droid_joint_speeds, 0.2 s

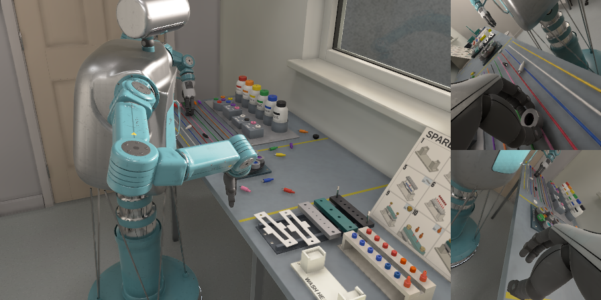R joints 67 84 -72 126 110 -58 -59, 340 -267 72, 0 0 -100, 0 100 0, 42, tips 15 18 124, 24 75 125, 7 75 125. L joints 96 125 -114 100 126 -73 -112, 156 529 19, -1 0 -100, -30 95 0, 28, tips 15 -24 124, 24 -66 126, 6 -69 125. Torso joints 264. Base. Camera 313 -1271 725, 1 89 -45, 100 0 1

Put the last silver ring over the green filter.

[0.00, 0.00, 0.00, 0.00, 0.00, 0.00, 0.00, 0.56, 0.000, 0.000, 0.000, 0.000, 0.000, 0.000, 0.000, 0.000, 0.000, -0.03, 0.03, 0.09, 0.04, 0.00, -0.04, 0.04, 0.86, 0.000, 0.000, 0.000, 0.000, 0.000, 0.000, 0.000, 0.000, 0.000, 0.000, 0.000, 0.000, 0.00]
